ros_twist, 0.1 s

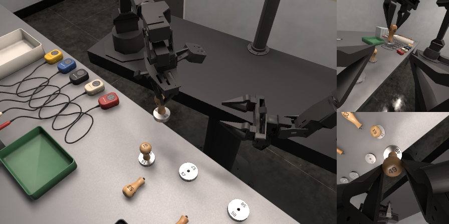R 376 -95 215, -1 1 -100, -59 -80 0, 33. L 309 64 178, 35 -94 1, -94 -35 0, 66. Camera 796 194 756, -54 -35 -76, -53 85 -1

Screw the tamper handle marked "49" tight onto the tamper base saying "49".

right_twist: {linear: {x: -0.010, y: -0.033, z: 0.046}, angular: {x: 0.01, y: 0.02, z: 1.92}}
right_gripper: {position: 0.023}
left_twist: {linear: {x: 0.066, y: -0.179, z: -0.004}, angular: {x: 0.00, y: 0.00, z: 0.00}}
left_gripper: {position: 0.066}
